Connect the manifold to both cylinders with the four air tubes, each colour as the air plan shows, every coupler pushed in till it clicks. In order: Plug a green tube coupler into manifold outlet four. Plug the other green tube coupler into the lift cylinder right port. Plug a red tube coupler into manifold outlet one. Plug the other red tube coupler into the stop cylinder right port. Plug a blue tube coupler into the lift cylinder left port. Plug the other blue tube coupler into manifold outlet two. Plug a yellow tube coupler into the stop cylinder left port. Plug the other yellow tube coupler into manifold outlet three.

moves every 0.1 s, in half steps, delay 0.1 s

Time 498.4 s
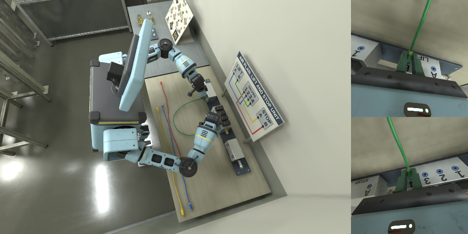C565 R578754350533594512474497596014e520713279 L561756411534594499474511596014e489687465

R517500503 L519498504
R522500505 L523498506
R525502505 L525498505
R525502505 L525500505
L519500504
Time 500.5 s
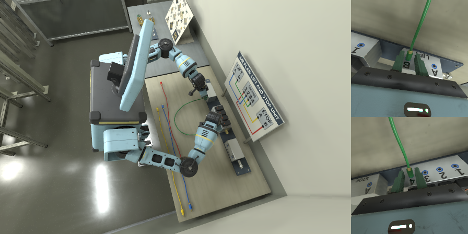C565 R578750350533594511475497597028e521712278 L561752412535594500473511596028e488686466

R464476467500522500500 L451476523501478502500
R459488455500530500500 L444486532502470503500
R458498451498534501500 L443498533502466503500
R459502448498536501500e482514466 L440502537502464503500
R460502450498536501500 L440502537501464502500
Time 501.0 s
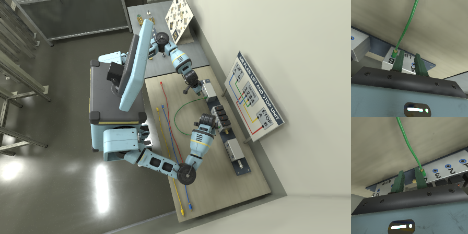C565 R567747338535594502502497600028e517713268 L546749420532594510447508585028e482681474

R458502451498536501500 L440502537501464502500
R457502449500536500500 L439502535502464503500
R457502449500536500500 L441502534502464503500
R459502448498536501500e485482462 L439502535502462503500
R458502451498536501500e488464460 L438502536502462503500
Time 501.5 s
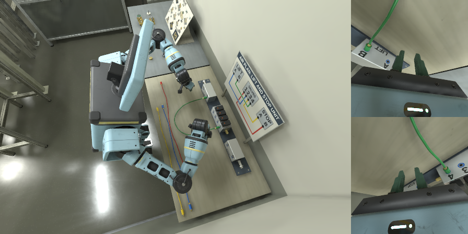C565 R556748324533594490536498593028e512713258 L529749429525594522422506562028e476681481

R458502451498536501500e485468462 L439502535502464503500
R457502449498536501500e483472463 L439502535502464503500
R457500449498536501500e481474464 L439502535502464503500
R455500450498536501500e481474464 L439502535502464503500
R456500452500534500500e478474467 L439498535502464503500
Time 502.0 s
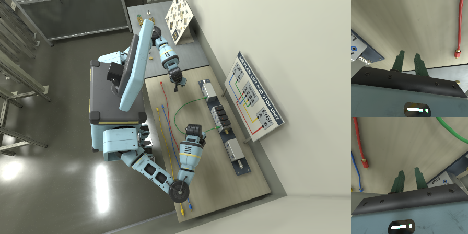C565 R546748311528594479562498578028e509706250 L514750438515594530407504535028e470681487

R455502450498536501500e477474465 L437500535502464503500
R455500450499536503500e475476466 L438498533503464501500
R455500450499536503500 L438502533502464503500
R455498450500536500500 L438500533502464503500e464500521
R456500452500536500500 L438500533502464503500e461498521
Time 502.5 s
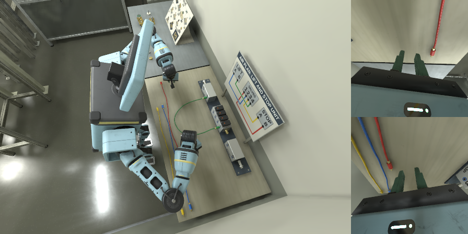C565 R534748298519594471585499553028e502700240 L497750447502594534400501502028e460682493

R456502452498536501500 L440500532502464503500
R461502456498532501500 L447502528501468502500
R468504466498524501500 L458504523501476502500
R482504480498514501500 L476504514501486502500
R493504493 L491504504501494502500
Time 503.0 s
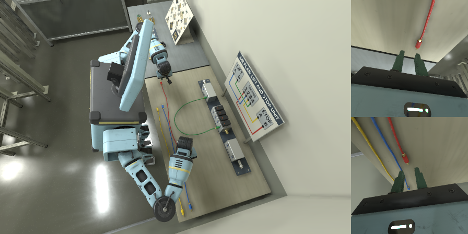C565 R524749286510594466596500528028e493699232 L483750454491593535403500474028e449683499

R499504498500502500500 L498504501
hold
L500500500
hold
R500502500500498500500 L499502498
R500516500500494500500 L492516498
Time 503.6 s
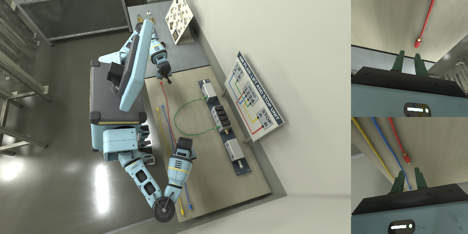C565 R523749286510594466596500526028e492699232 L482750454490593535404500473028e448683500

R498532501500488500500 L483532497
R496548501501484502500 L478546495500502500500
R496556501501482502500 L475554495
R496552501500488500500 L483550497
R498538501 L494538499
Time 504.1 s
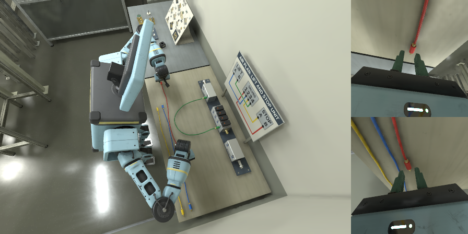C565 R523761286513594468592501538028e490702231 L477761453490593535403500474028e448689500

R500524500500498500500 L499526498
R500512500 L500514500
R500504500 L500504500e503494498
hold
hold
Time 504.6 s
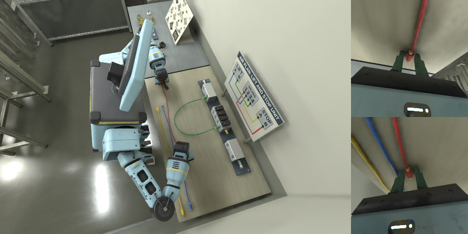C565 R523765286514594468592500539028e490704231 L477766453490593535403500474028e449691499

R500502500500500500472 L500500500500500500472
hold
hold
hold
hold
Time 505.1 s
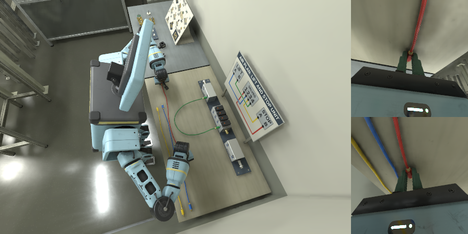C565 R523765286514594468592500539014e490704231 L477766453490593535403500474014e449690499

hold
R508486502500494500500 L511488498499508498500
R519472504500486500500 L523474492499516498500
R533458507500478500500 L541462485498524497500
R549452509500470500500 L555456478498532497500
R560458508501468502500 L568460469499536496500
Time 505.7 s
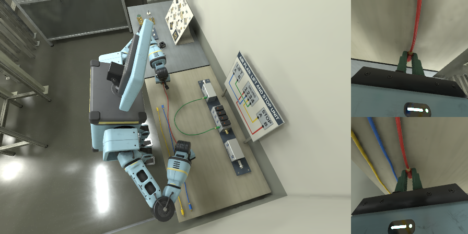C565 R527760287517594469588500548014e491702232 L482761451496593535401501485014e451688498

R571470506500468500500 L580470462499536496500
R573478505502468499500 L585478458498536497500
R575478505502466499500e515486509 L588478456497536495500e549478465
R573478505500466500500 L584478457497536495500
R573478505500466500500 L586478456497536495500
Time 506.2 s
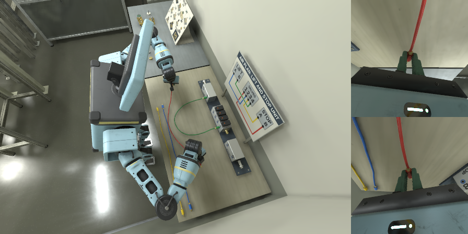C565 R547751289526594477566500575014e496698235 L506752440512594532402505521014e467681489

R569482507502466499500 L584482449497536495500
R563486509502468499500 L580486440498536494500
R555492511499468498500 L575490429498536494500
R549496513499466498500 L571494419498536497500e552492441
R545498514500466500500 L571498415498536497500
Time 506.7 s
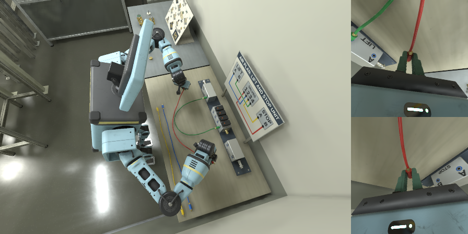C565 R564747292532594486540500592014e500698239 L528749425525594524415509552014e480680476

R543498515502468499500 L571498415497536495500
R542500513502468499500 L566500415497536495500
R537500512500468500500 L563500413497536495500
R528502510500468500500 L554502407497536495500
R523506509500466500500 L548504402497536495500
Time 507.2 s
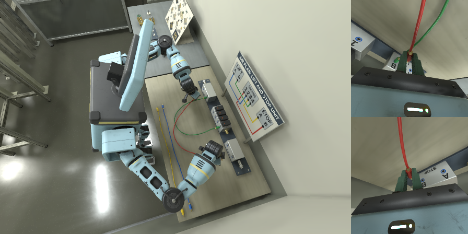C565 R574747296534594495513500599014e503698241 L545748404533594513435513575014e490681463

R517508508500466500500 L543508402498536494500
R516512506500468500500 L542512408497536495500
R519524507500470500500 L542522422497534495500
R523534509500472500500 L540532440498530497500
R523528509502480499500 L535528465498520497500
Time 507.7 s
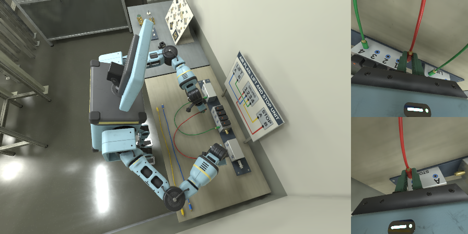C565 R580750298534594506483500599014e504699242 L557751379539592499464516592014e497686445

R522514507502490499500 L527516487499510498500
R515504505 L516506499
R508502502 L508502502
R503500501
R500500500
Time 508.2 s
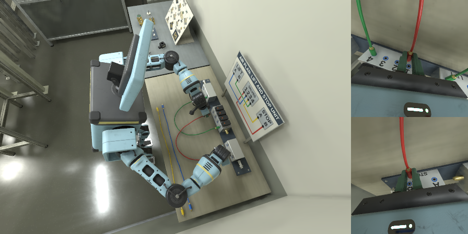C565 R585754299534594510473500596014e506701245 L564755374539592494474517595014e499690440

hold
hold
R511498491 L502500511499500498500
R520498482498498501500 L503502519501502497500
R522498490 L511502517
R520500501 L517500508
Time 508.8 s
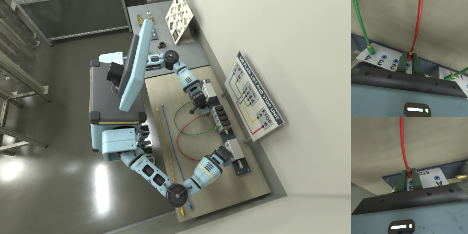C565 R587754298534594509473500596014e506701246 L564756376540591494474518595014e498690442

R519500504 L519500504
R517500503 L518500505
R516500506 L515498505
R515500505 L512498504
L508500502
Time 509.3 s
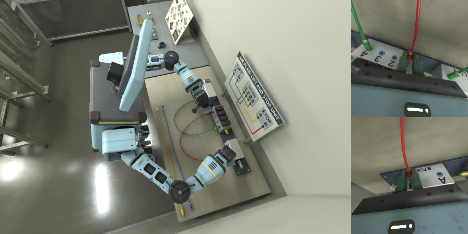C565 R591754298533594509473500596014e509701250 L568756378540591494475517595014e499690441

hold
hold
R511500502 L511500502
R519500504 L518500505
R523500506 L522500507
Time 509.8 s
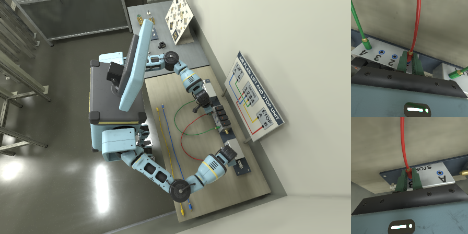C565 R593754299533594509473500596014e511701252 L570756379540592494475517595014e499691440

R523502506 L523500506
R523502506
hold
R510502501502500496500 L509502503
R504502499 L503502501
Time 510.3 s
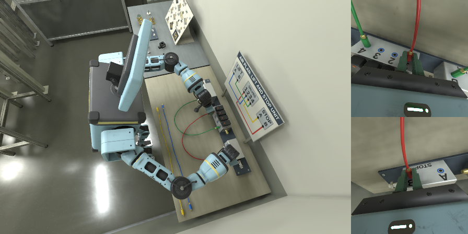C565 R594754299532594509473500596014e512701253 L571756379539592494475517595014e499691438

R500500500 L497500499
R497500499e494492492 L494500499
R497500499
L494500499
R497500499
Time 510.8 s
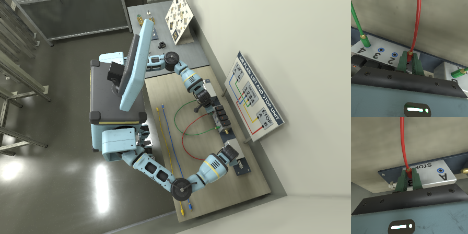C565 R594754299533594510473500596014e511700252 L572756379541591494475518595014e499691440

hold
hold
R497500499 L497500499
R499500498501500502514 L499500498500500500514
hold
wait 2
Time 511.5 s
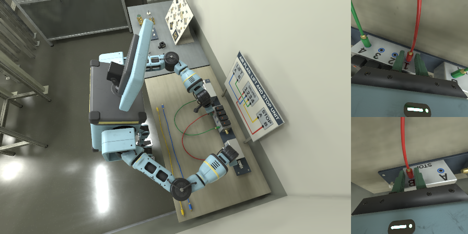C565 R594754299533594510473499596028e511700252 L571756379541591494475518595028e499691439

R498496501 L498498501
R492482498500502500500 L489484502
R483468492499504498500 L479470504501496502500
R470466477499512498500 L462468508499486503500
R461476463500522500500 L448476512499476503500e494468523
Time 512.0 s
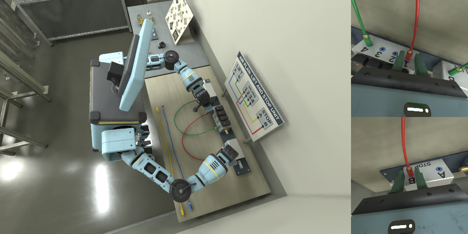C565 R592750298534594509474500597028e510699250 L569752379541591495474517595028e499688441

R458488454501530502500 L443488516501470504500
R457498449500536500500 L440496518502466506500
R455504446498538501500 L438502519502464506500
R455502446498536501500 L438504519502464506500
R456502448500536500500 L440504518502464506500
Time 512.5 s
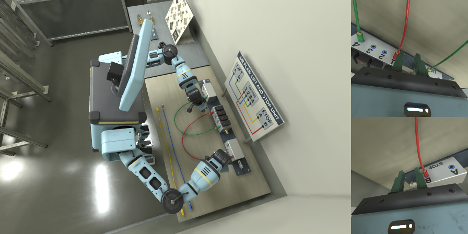C565 R580747284535594498505500600028e499697237 L552749384537593507445515582028e497682447

R456502448500536500500 L439502516501464504500
R453502447501536502500 L437502517501462504500
R453502447501536502500 L437502517502462506500
R456502448500536500500 L437502517502464506500
R456502448498536501500 L439502516502464506500
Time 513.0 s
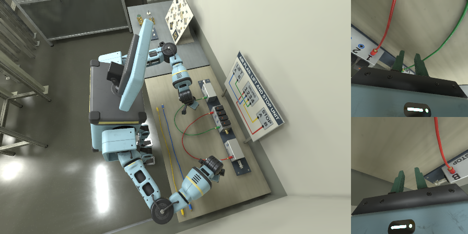C565 R569748271533594488535499593028e490695230 L537750388529594518422512561028e496682449

R454502449498536501500 L439502516502464506500
R454502449500536500500 L437500517501464504500
R453500447500536500500 L437500517501464504500
R453500447500536500500 L436500516500464507500e497498507
R454500449500536500500 L438502515500464507500
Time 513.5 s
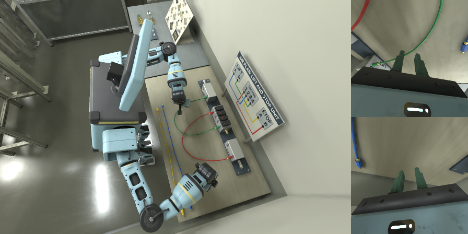C565 R557748257527594478565499576028e479693224 L520750392518595527406508532028e495682452

R454502449500538500500 L436500516502462506500
R453500450499536503500 L436500516502464506500
R451500448499536503500 L438500515501464504500
R451500448500536500500 L438502515501464504500
R453502450500536500500 L438500515502464506500
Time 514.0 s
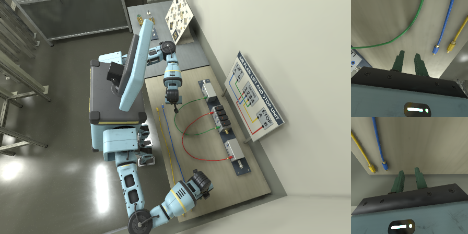C565 R543748241516594470588500547028e466689219 L501750396502595531400503495028e494684455

R460502457500532500500 L444502513502468506500
R467504464500526500500 L454502511501474504500
R480504480498514501500 L473504506501484502500
R492504491498506501500 L491504501
L500504500
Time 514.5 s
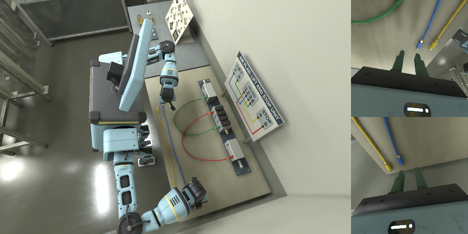C565 R535749232509594467597500526028e461687217 L489750399492595531404501472028e493685458

hold
L500500500
hold
R500502500 L497502499
R492516498 L489514498498502501500
R481532496500498500500 L480530494499506503500
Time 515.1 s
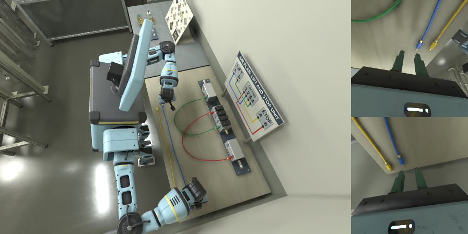C565 R535750232509594467597500525028e460687217 L489751399492595531404501472028e493686458

R474546493500496500500 L471546493501510502500
R473554492e482502498 L467554493500510500500e507528478
R480550494500498500500 L475550495500506500500
R493540500 L491540497
R498526501 L499526498
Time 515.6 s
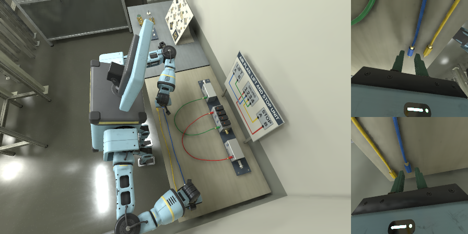C565 R529761230509594467596500527028e457687216 L482762397493594532402500479028e494692454

R500514500 L500514500
L500506500
hold
R500500500
R500500500500500500472 L500500500500500500472
